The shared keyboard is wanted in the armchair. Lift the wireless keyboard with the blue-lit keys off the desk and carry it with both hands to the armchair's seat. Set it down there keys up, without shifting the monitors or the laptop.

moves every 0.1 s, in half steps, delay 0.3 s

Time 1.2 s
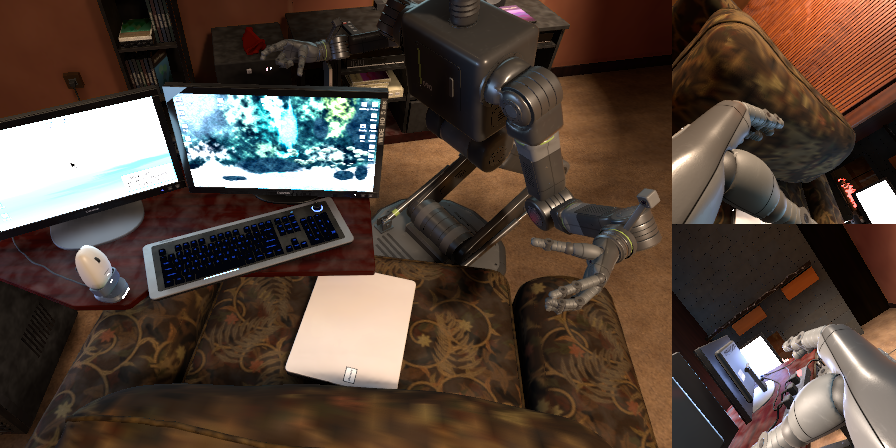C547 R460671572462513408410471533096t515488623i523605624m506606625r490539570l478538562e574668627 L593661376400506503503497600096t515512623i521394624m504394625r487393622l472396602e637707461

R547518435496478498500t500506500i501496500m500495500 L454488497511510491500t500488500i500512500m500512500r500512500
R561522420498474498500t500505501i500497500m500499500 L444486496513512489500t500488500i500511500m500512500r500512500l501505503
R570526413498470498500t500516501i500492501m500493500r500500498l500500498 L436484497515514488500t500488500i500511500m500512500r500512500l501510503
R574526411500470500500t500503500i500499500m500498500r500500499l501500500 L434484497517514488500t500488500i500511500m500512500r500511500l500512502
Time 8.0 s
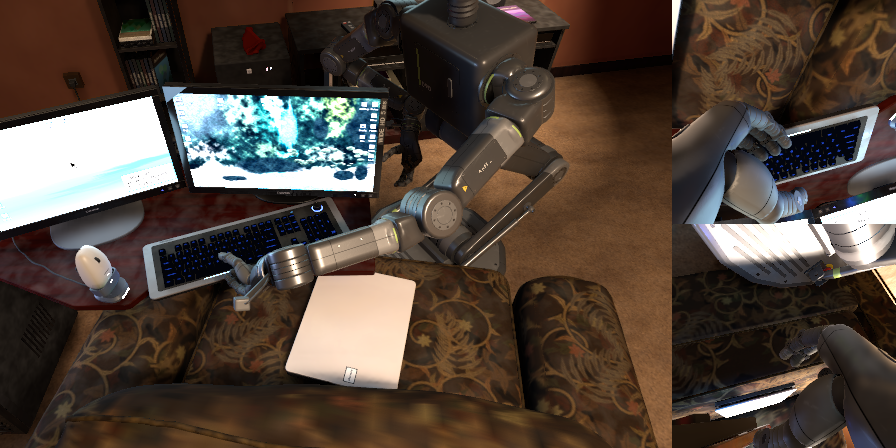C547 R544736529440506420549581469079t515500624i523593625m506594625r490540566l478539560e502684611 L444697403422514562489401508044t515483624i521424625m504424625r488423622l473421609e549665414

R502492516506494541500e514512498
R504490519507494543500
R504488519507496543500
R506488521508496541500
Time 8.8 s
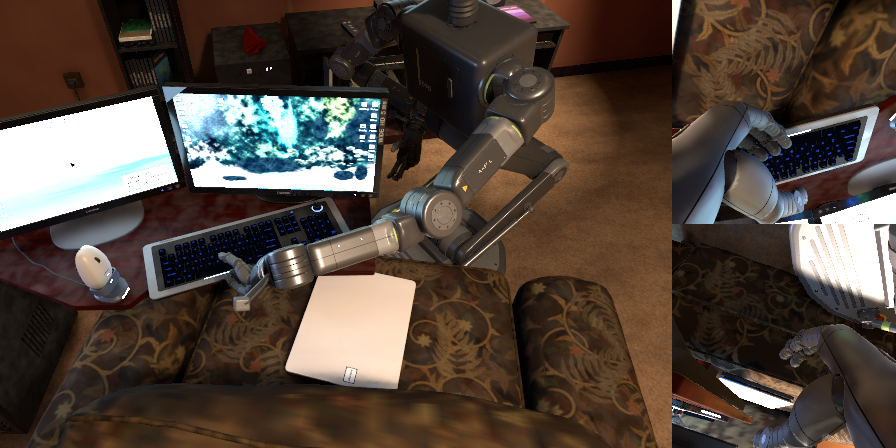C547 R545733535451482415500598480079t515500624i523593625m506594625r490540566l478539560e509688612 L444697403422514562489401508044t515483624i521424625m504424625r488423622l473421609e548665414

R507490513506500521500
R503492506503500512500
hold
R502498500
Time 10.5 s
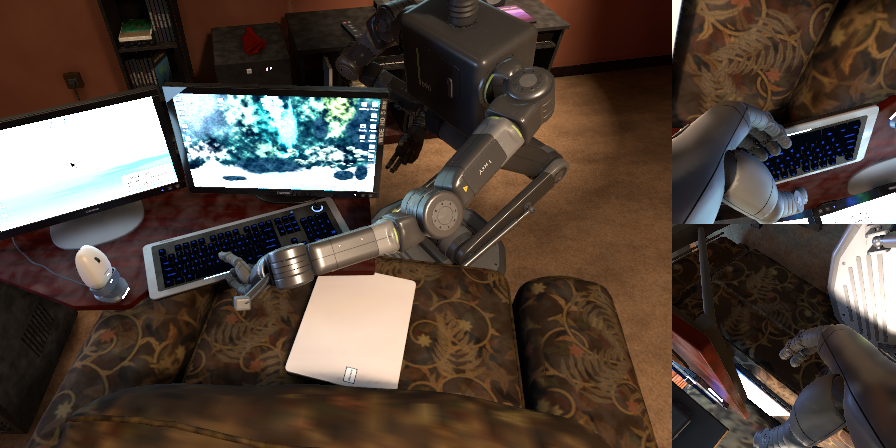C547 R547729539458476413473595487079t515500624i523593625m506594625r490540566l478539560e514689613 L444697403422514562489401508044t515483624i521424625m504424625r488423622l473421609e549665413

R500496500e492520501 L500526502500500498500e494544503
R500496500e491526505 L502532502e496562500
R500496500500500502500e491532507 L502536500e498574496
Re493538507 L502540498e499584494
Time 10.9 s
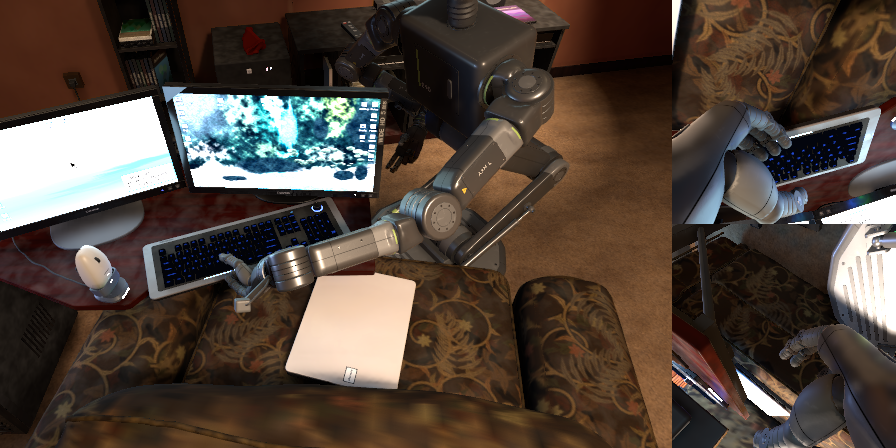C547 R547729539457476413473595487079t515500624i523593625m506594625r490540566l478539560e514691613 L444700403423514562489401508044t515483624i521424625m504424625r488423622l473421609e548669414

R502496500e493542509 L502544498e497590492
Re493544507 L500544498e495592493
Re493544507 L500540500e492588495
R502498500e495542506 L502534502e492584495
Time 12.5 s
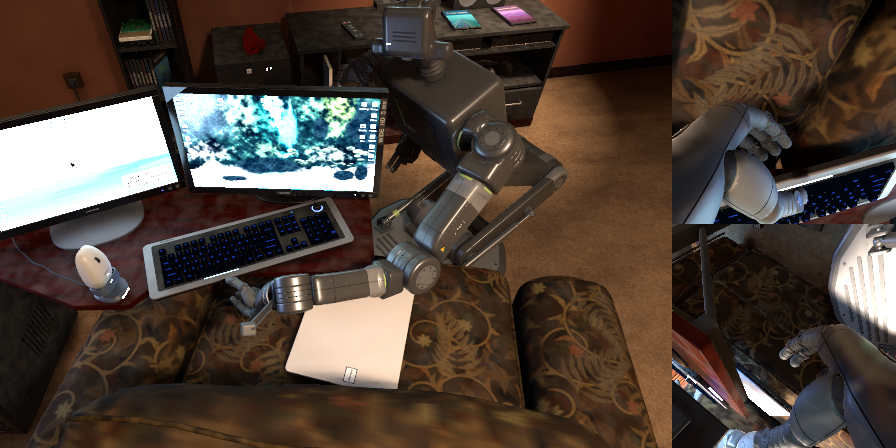C547 R547729539458476413472595487079t515500624i523593625m506594625r490540566l478539560e511710616 L444719403422514561489401509044t515483624i521424625m504424625r488423622l473421609e545709413

L449512503509500513500m500505500r500505500l500505500
L445512510509500513500t500496500i500504500m500505500r500505500l500505500
L447508522t500497500i500504500m500505500r500505500l500505500
L458504532t500497500i500504500m500505500r500505500l500505500
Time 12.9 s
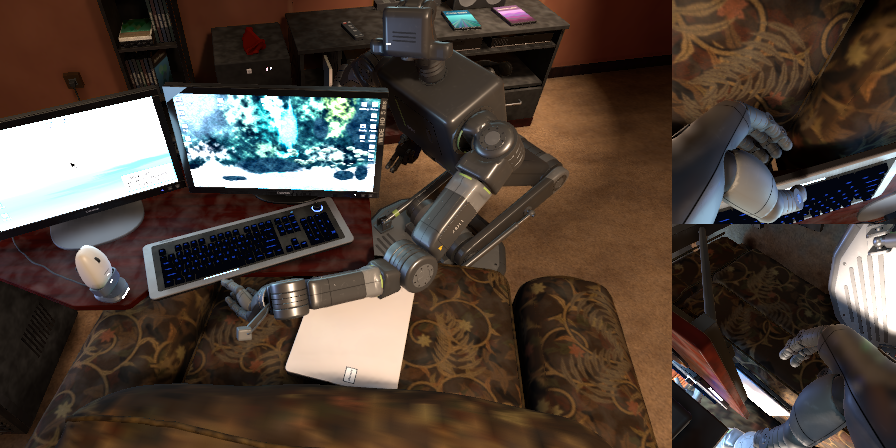C547 R547729539458476413472595487079t515500624i523593625m506594625r490540566l478539560e511710616 L439720402422508562493400505036t515479624i521428625m504428625r488428622l473426609e542706414

L470500533t500497500i500504500m500505500r500505500l500505500
L481498526t500497500i500504500m500505500r500505500l500505500
Lt499497500i500504500m500505500r500505500l500505500
Lt499496500i500504500m500505500r500505500l500505500
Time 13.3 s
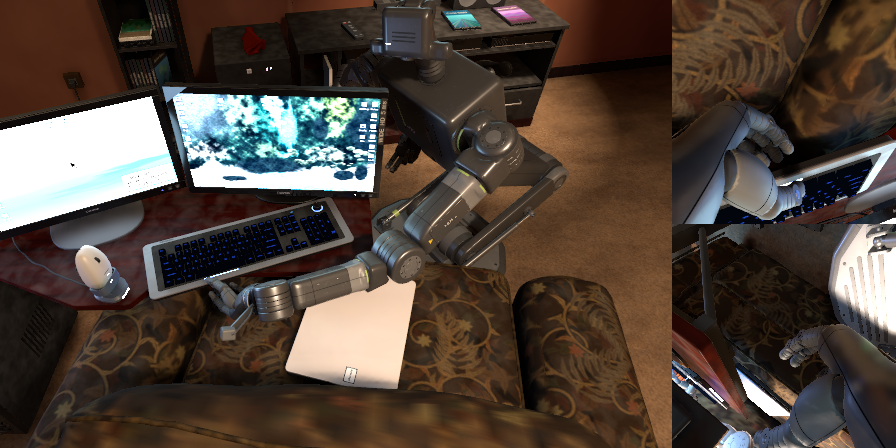C547 R547729539458476413472595487079t515500624i523593625m506594625r490540566l478539560e511710616 L431721407422504562497400502028t515476624i521432625m504434625r488433622l472431609e537703417

L502498500t500496500i500504500m500505500r500505500l500505500
Lt500496500i500504500m500501499r500505500l500505500
Lt500496500i500505500m500500499r500503500l500505500
Lt500496500i500505500r500500499l500505500
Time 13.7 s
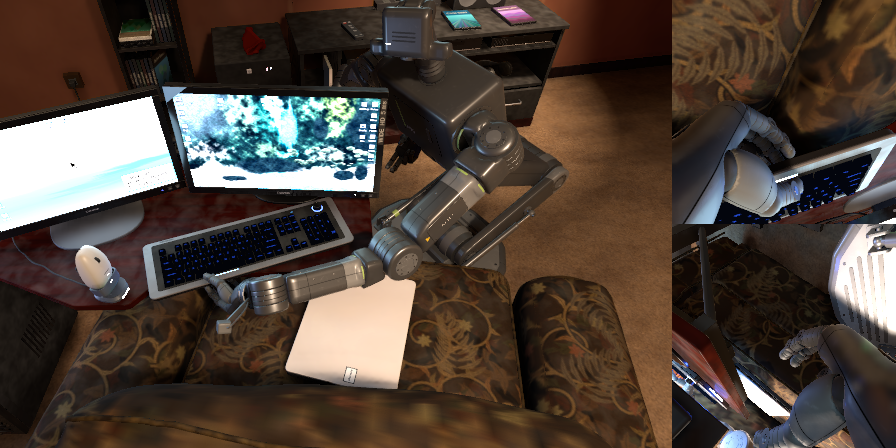C547 R547729539458476413472595487079t515500624i523593625m506594625r490540566l478539560e511710616 L429721409422504562497400503017t515471624i521438625m504440626r488440622l472439609e535703418

Lt500496500i500505500l501500500
Lt500499500i500501499r500501499l501502500
Lt501486496i499508497m500503499l501503499
L502496500t503473489i499516493m500507497r500503499
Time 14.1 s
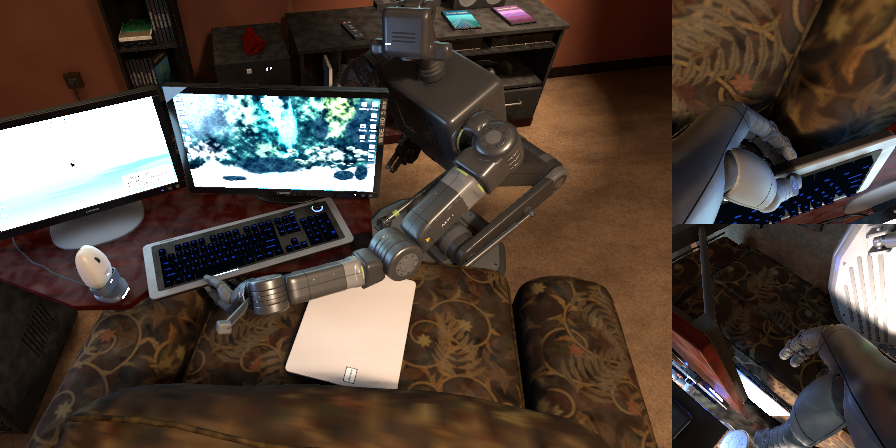C547 R547729539458476413472595487079t515500624i523593625m506594625r490540566l478539560e511710616 L429722409422504562497400503012t515468624i521441626m504440625r487441621l472442610e535703418

L505496492t504465483i499521491m500510496r501505498l501504499
L508498481t504467483
L514498463502502500500t504466483i497521491m501510496
L520498450l500504499
L525498438500504500500
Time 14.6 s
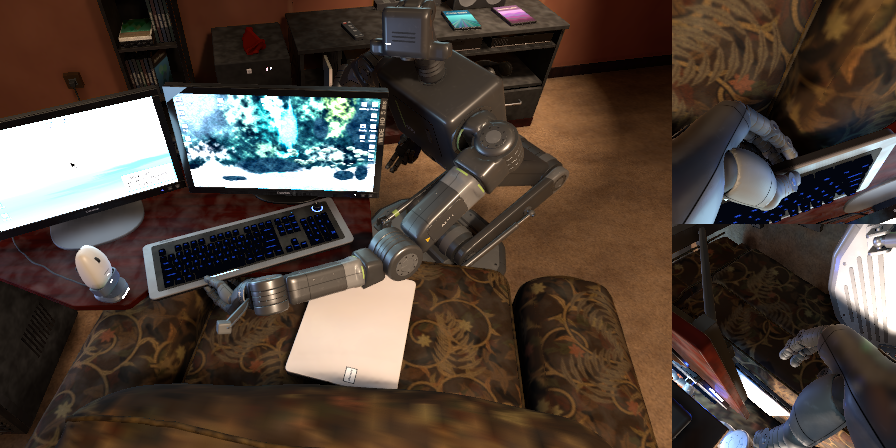C547 R547729539458476413472595487079t515500624i523593625m506594625r490540566l478539560e511710616 L429722408422504562497400503008t516465624i524442625m504442625r488441621l472442610e535703418

L525498434i489520490m500508496r500503499l500504499
L522498444500504500500
L518498460t502465482i491522490l502504499
L512498479t504465482i495521490l504505498
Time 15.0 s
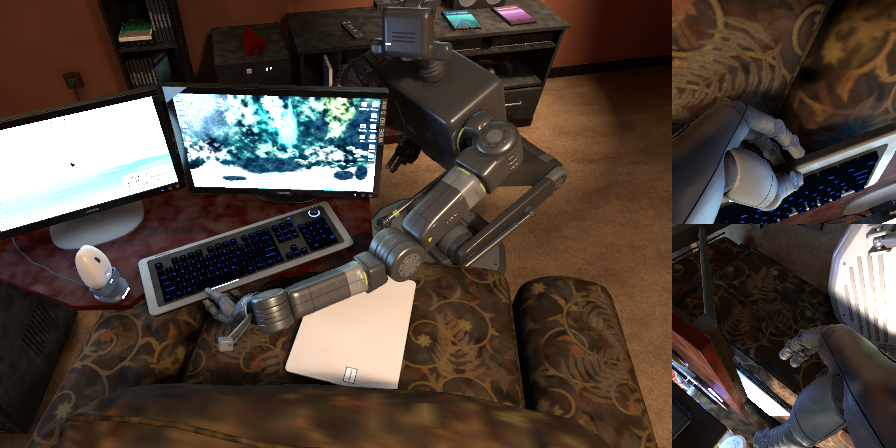C547 R547729539458476413472595487079t515500624i523593625m506594625r490540566l478539560e511710616 L432722400423503564497400502008t518466624i530444625m505443625r488442621l472443610e535699414

hold
L504498498
Li502520492l504504499
hold
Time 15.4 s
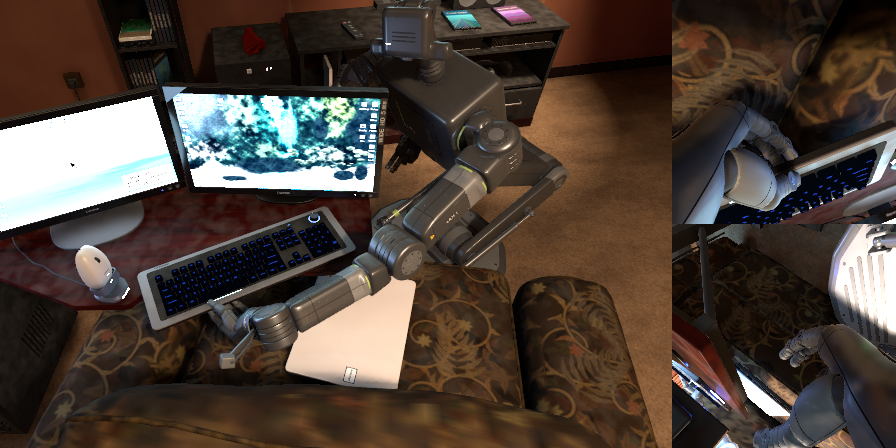C547 R547729539458476413472595487079t515500624i523593625m506594625r490540566l478539560e511710616 L434722393423503564498400502008t515465624i520443625m504442625r488442621l471442610e535692411

Lt501481493i499510496m500505498r500502500l501502499
Lt498499500i489500499m500499500r500499500l498500500
Lt497500499i490499499l498499500
Lt499501500i496499500m500498500r500498500l499498500
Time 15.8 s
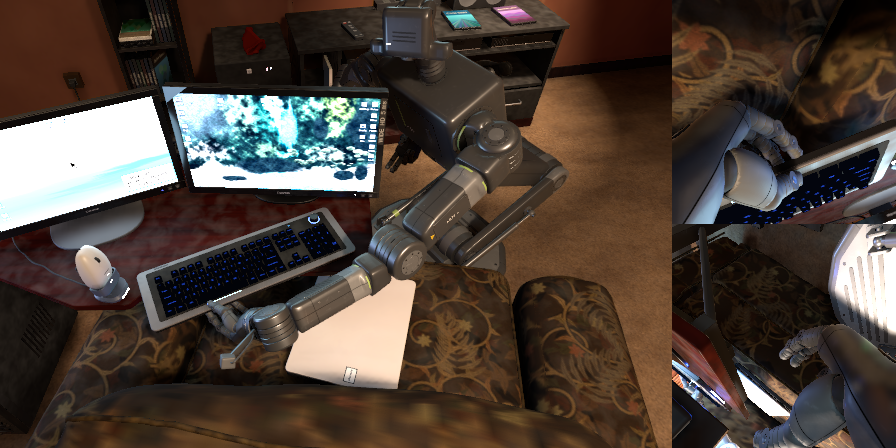C547 R547729539458476413472595487079t515500624i523593625m506594625r490540566l478539560e511710616 L435722392423503564498400502008t517466624i527443626m504443625r488442621l474443610e535692410

Lt499501499i499498500m500498500r500497500l499498500
Lt499501500i499497500m500497500r500497500l500497500
L502498500t499504500i501494500m500495500r500495500l500492500
Li501495500
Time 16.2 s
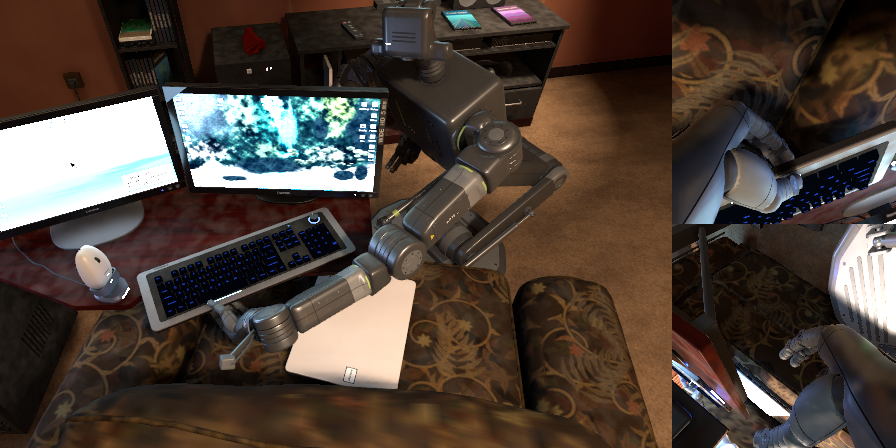C547 R547729539458476413472595487079t515500624i523593625m506594625r490540566l478539560e511710616 L435722392424503564497400502013t516469624i517441625m504440625r488440621l472441610e534691410

L502496500t500502500i503496500l501495500
hold
L512496505i502499500r500499500
L529498511500496500500
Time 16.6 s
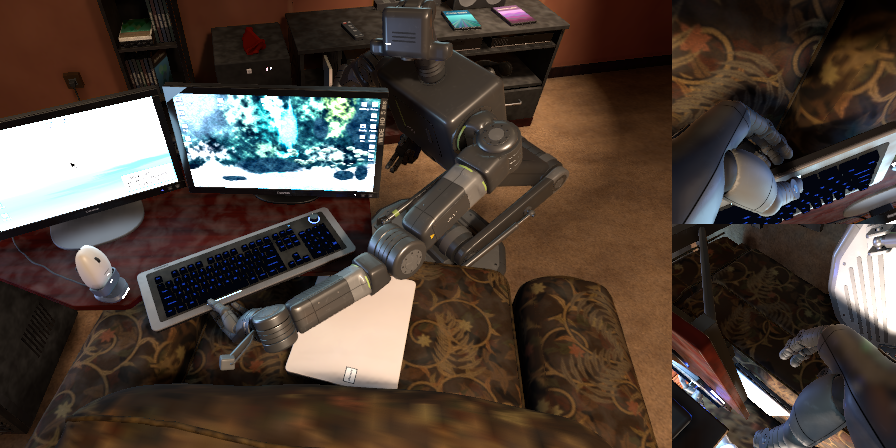C547 R547729539458476413472595487079t515500624i523593625m506594625r490540566l478539560e511710616 L435722392424503564497400502022t515472624i518436625m504436625r488435621l472433610e534691410

L550498521500492502500i501500500
L567498531500488502500
L576496542502486502500e588608520
L581496549502484502500e592596522
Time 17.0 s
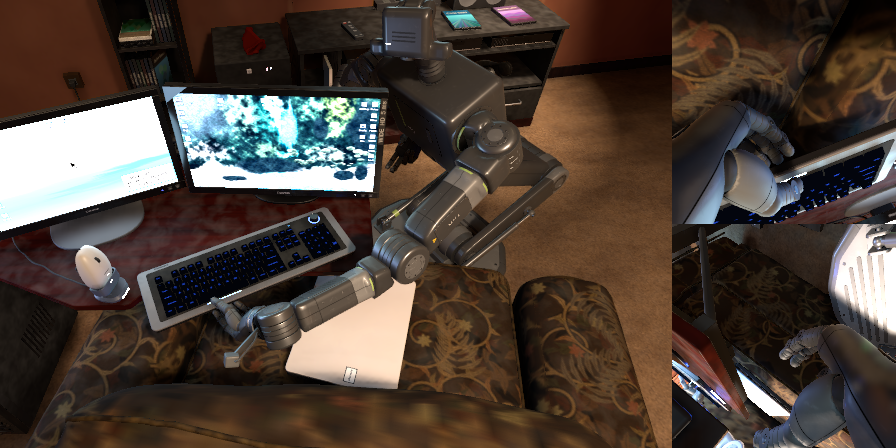C547 R547729539458476413472595487079t515500624i523593625m506594625r490540566l478539560e511710616 L439722394422504563497400502023t515472624i521434625m504435625r488434621l473432610e540701411

L583498555502484502500
L571496548502488502500
L552496538502492502500
L530496521500496502500
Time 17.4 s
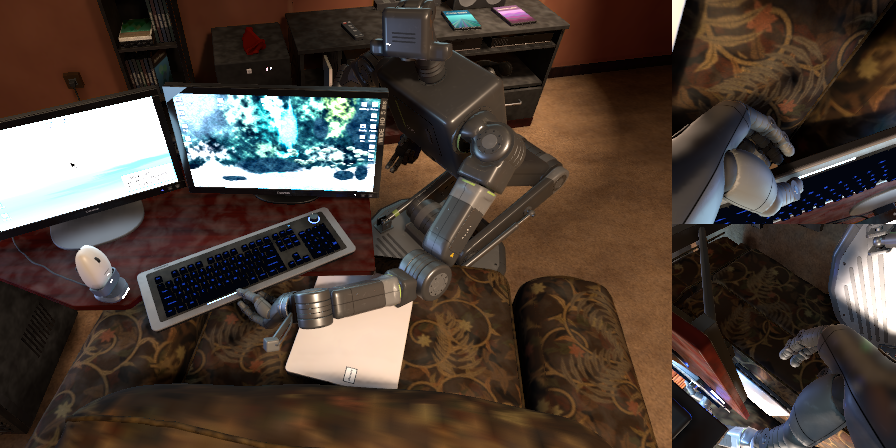C547 R547729539458476413472595487079t515500624i523593625m506594625r490540566l478539560e511710616 L451722401417503555497400502023t515472624i521434625m504435625r488434621l473432610e553716414

L513498511500498502500
hold
hold
hold
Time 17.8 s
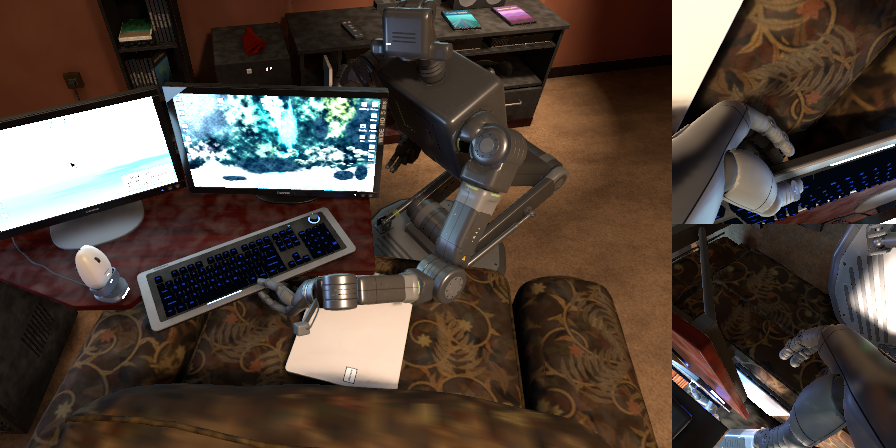C547 R547729539458476413472595487079t515500624i523593625m506594625r490540566l478539560e511710616 L460722407414502550498400501023t515472624i521434625m504435625r488434621l473432610e564726419

L498496498t500496500i500504500m500503500r500504500l500505500
L498496496t500495500m500504500l500506500
Li500505500m500504500r500504500l500506499
L500496498t500496500i500505500m500504500r500504500l500506499
Lt500496500i500505500m500504500r500504500l500505500
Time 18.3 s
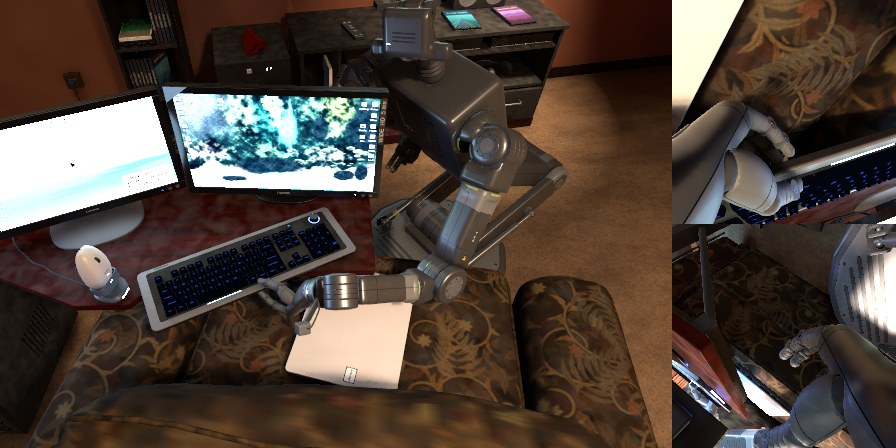C547 R547729539458476413472595487079t515500624i523593625m506594625r490540566l478539560e511710616 L460722407414502550499400501017t515469624i521437625m504438625r488437621l473436610e564726419

Lt500501500i500505500m500504500r500504500l500504500
Lt501493498i500504499m500501500r500505500l500501500
Lt503478492i499510496m500504498r500504499l500501500
Lt505466484i499516492m501507496r501504498l501502499
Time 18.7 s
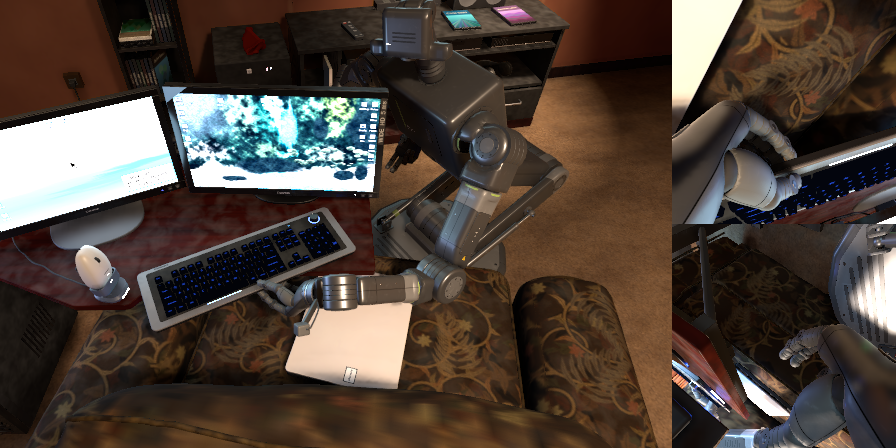C547 R547729539458476413472595487079t515500624i523593625m506594625r490540566l478539560e511710616 L460722406414502550498400501012t515468625i521442626m504442625r487442622l472442609e564726419

L502496500t505464482i499518491m501509495r501506498
L508496501500504500500i499520491m501510495r501506498l501503499
L518496500500508500500l500502499
L530496497502516500500
L545498497502522500500l501502499
L563498497502520498500
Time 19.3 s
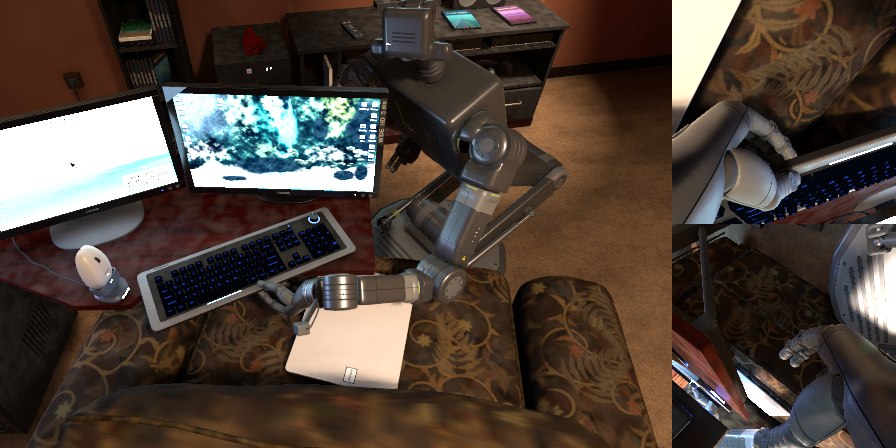C547 R547729539458476413472595487079t515500624i523593625m506594625r490540566l478539560e511710616 L460722407414502551499400502008t515465624i521442625m505442625r488442622l473442609e564726419

L580498501500514498500
L590498502500510498500
L592496502500510500500
L592496502502510500500
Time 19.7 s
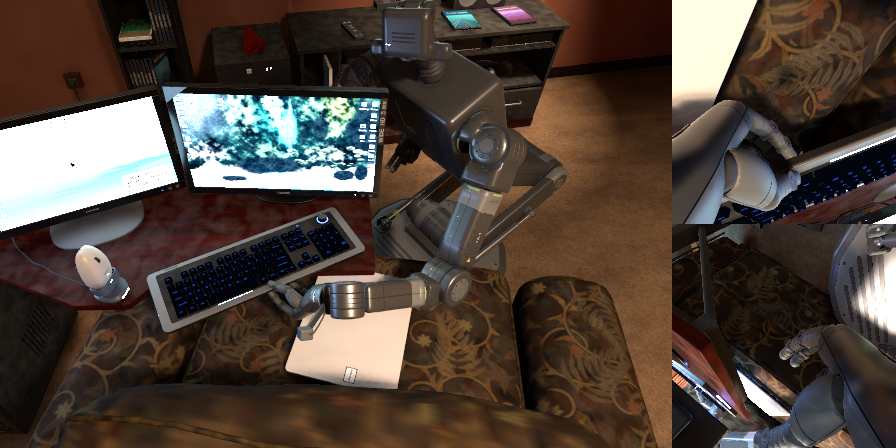C547 R547729539458476413472595487079t515500624i523593625m506594625r490540566l478539560e511710616 L468721406420502560499400501008t516464624i521442625m505441625r488441622l473441609e568726416

L590496502502510500500t504466483r501508497
L586496501
L576496502
L560496502
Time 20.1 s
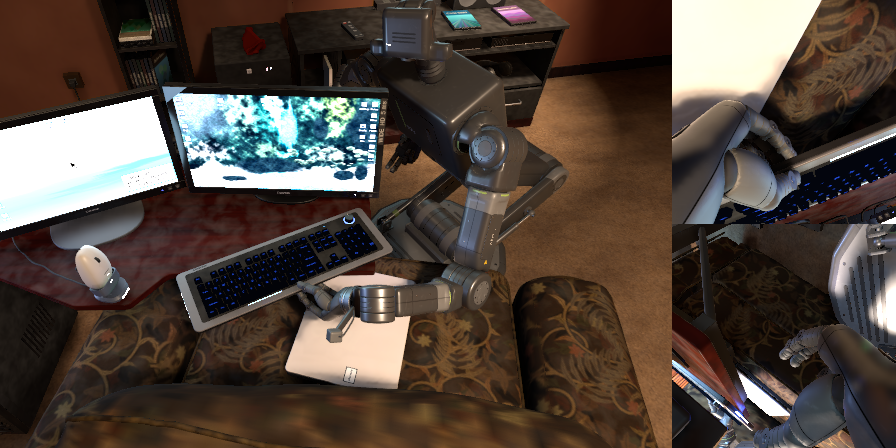C547 R547729539458476413472595487079t515500624i523593625m506594625r490540566l478539560e511710616 L485722406423502564499400502008t516464623i521442625m505441625r488441622l473441609e581729415

L542496505500498500500
L524496503
Lt503467484l502502500
hold
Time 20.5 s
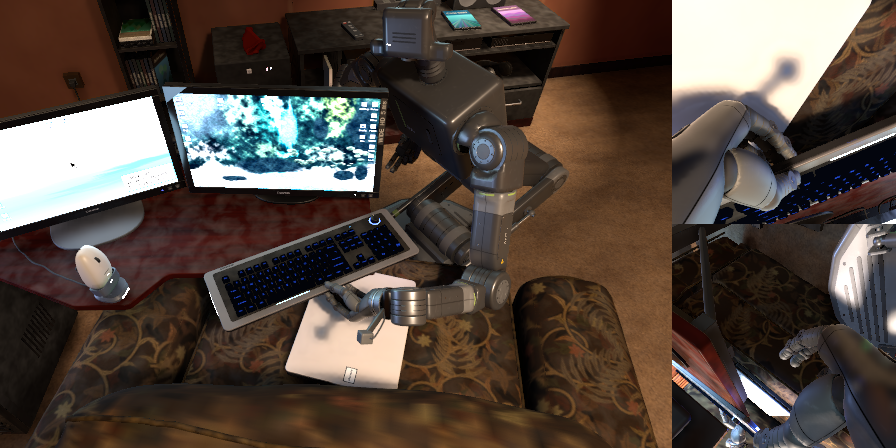C547 R547729539458476413472595487079t515500624i523593625m506594625r490540566l478539560e511710616 L499722406425502566499400502008t516464624i521442625m505441625r488441622l473441609e593730417

hold
hold
hold
L500496502
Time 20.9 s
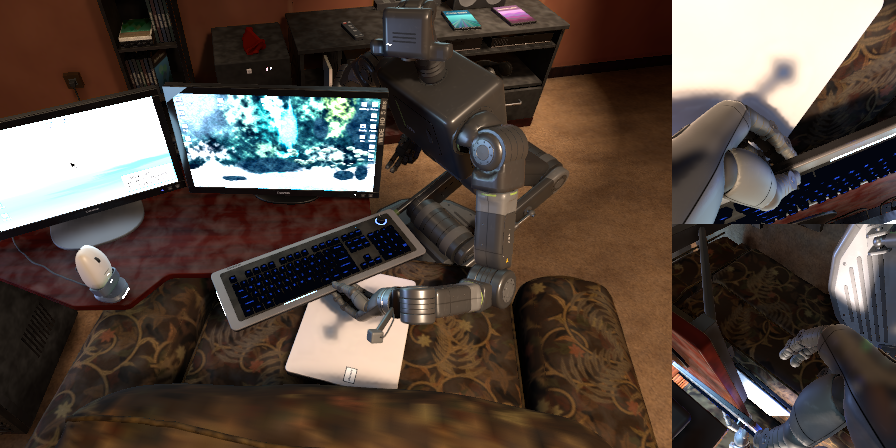C547 R547729539458476413472595487079t515500624i523593625m506594625r490540566l478539560e511710616 L502722406424502565499400502008t515464624i521442625m505441625r488441622l474441609e596731418

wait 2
R502500502
L500498502
Re500488498 Le499486508
R500500500e500480496 Li499519492r501509496l500502499e503476512
Re500472496 L502498502e506466517
Re501470494 L502502502502500498500e508462517
Re503466494 Le506456517
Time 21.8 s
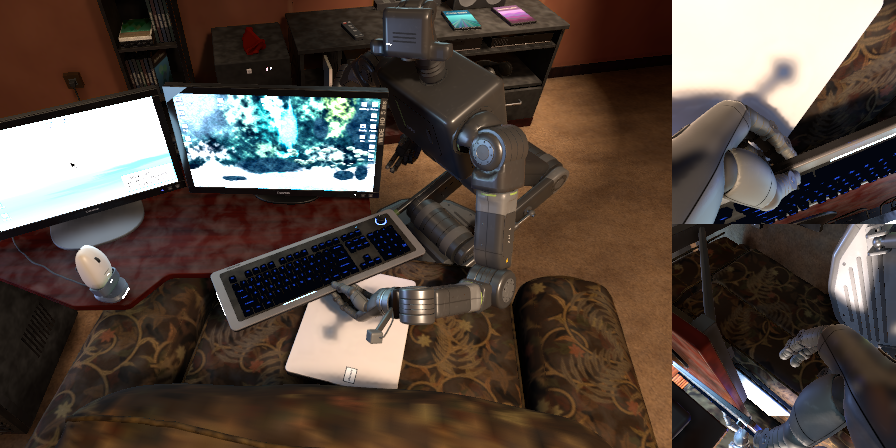C547 R547729539458476413472595487079t515500624i523593625m506594625r490540566l478539560e511710616 L502722406424502565499400502008t515465624i521442625m505441625r488442622l474441609e595731418

Re505462494 Le506452519
R502502502e507460493 Le506448519
Re507458493 Le504444519
Re509456493 Le504442517
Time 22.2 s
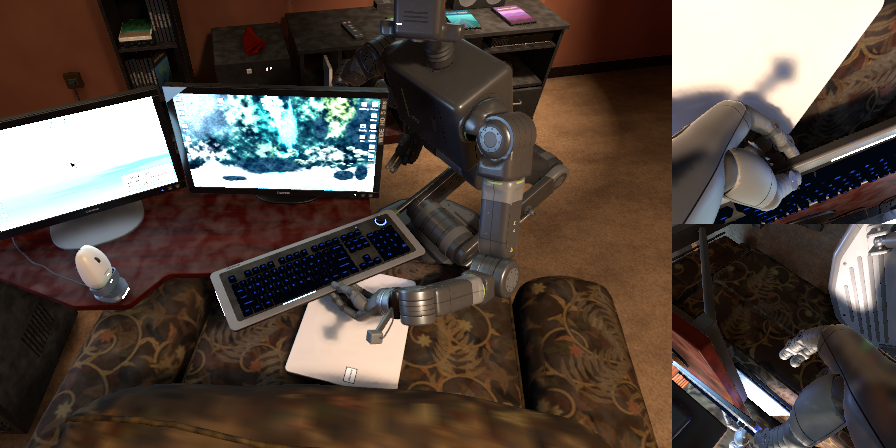C547 R547729539458476413472595487079t515500624i523593625m506594625r490540566l478539560e511702615 L502722406424501565499400501008t516465624i525442625m505442625r488442622l474442609e597721422

Re509456493 L502500502e502442516
Re511458491 Le500442516
Re511458491 L502498502e498440514
R500498500e511458491 Le497440512
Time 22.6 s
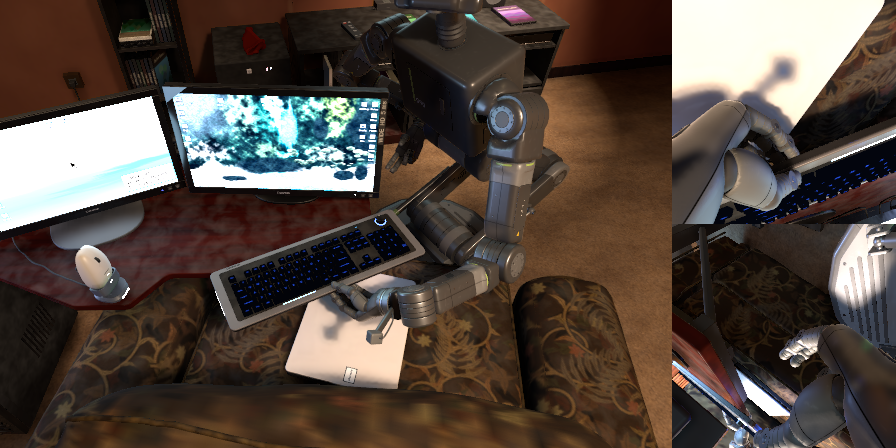C547 R547729539458476413472595487079t515500624i523593625m506594625r490540566l478539560e512696614 L502722406424501565499400501008t516465624i525442625m505442625r488442622l474442609e598713425

Re513458489 Le495440510
Re513460489 L500496500e491440509
Re513466491 Le491446507
Re511470491 Lt503467484i495520491l501501500e491454505
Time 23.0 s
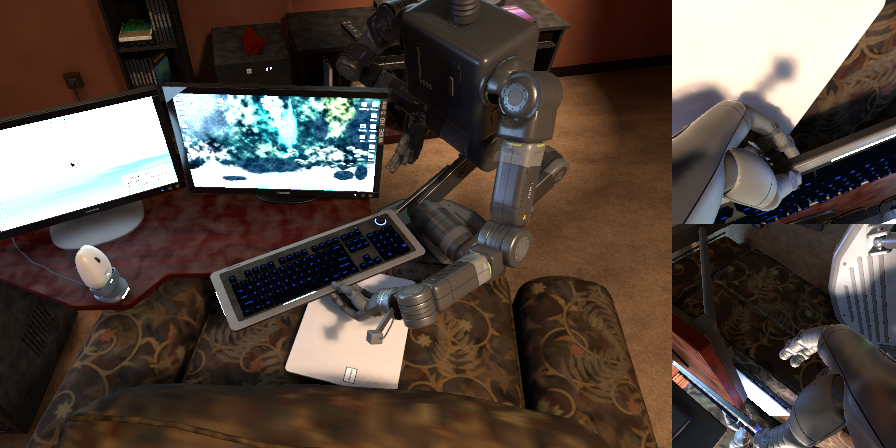C547 R547729539458475413472595487079t515500624i523593625m506594625r490540566l478539560e515688612 L502722407424501565499400501008t516465624i525442625m505442625r488442622l474442609e598702428

R500498500e509476493 L500496502e494462503
Re507480495 L500494502e494468501
Li500519492m500511495e494476499
L500494500
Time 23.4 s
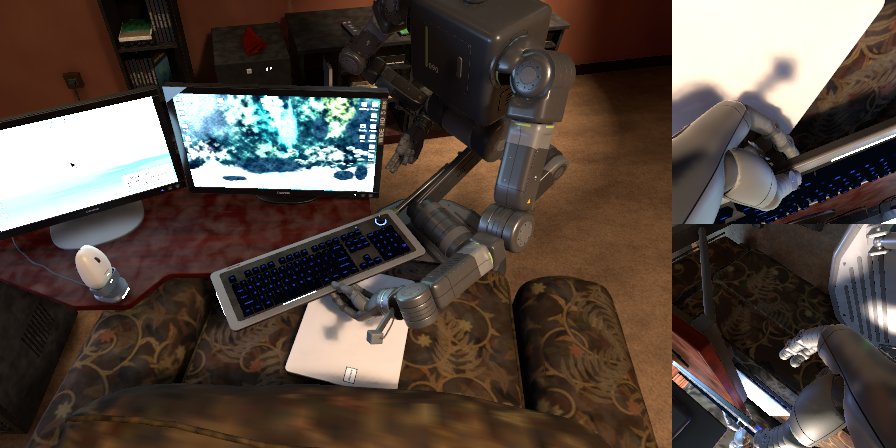C547 R547729539458476413472595487079t515500624i523593625m506594625r490540566l478539560e518681610 L502722406424501565499400501008t516465624i521442625m505441625r488442622l474441609e597690430

hold
hold
Lr500509495l499501499
hold
